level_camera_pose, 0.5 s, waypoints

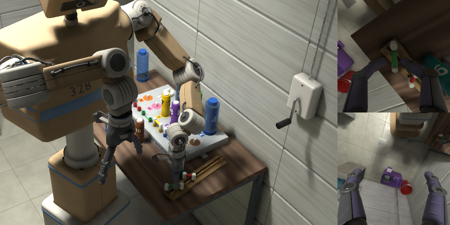R -91 905 942, 0 100 0, 61 0 80, 126, tips 0 -74 146, 0 74 147. L 73 1341 1309, 0 100 1, -12 -1 99, 28, tips 0 22 146, 0 -22 147. Base. Camera 1410, 2 61 79, 100 -4 0
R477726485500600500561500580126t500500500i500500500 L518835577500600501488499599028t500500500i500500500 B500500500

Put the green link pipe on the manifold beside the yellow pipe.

L518840577500600501488499599010t500490500i500509500
